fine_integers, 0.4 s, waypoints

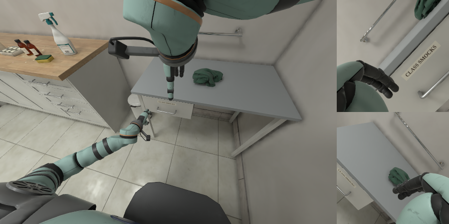R 399 72 525, 0 0 -100, 100 0 0, 81, tips 13 -10 103, 18 89 104, 3 90 105. L 499 252 163, 50 0 -86, -86 0 -50, 40, tips 13 -13 105, 18 -66 105, 4 -66 105. Base. Head 14 43. Camera 156 22 719, 59 18 -79, 24 -97 -4
39889,7218,52538,-22211,-22211,58,8060,1259,-1033,10330,1784,8897,10428,337,8962,10529,49895,25221,16338,-19193,19278,-5213,3997,1267,-1322,10460,1768,-6564,10518,359,-6594,10492,0,0,0,2480,7493

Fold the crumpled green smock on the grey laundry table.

39871,7193,52548,-22198,-22201,69,8060,1258,-1031,10331,1785,8896,10429,337,8960,10529,61831,18820,9278,-18210,18141,-6611,4013,1283,-1305,10460,1766,-6488,10564,359,-6561,10513,5,-1,1,2480,7494
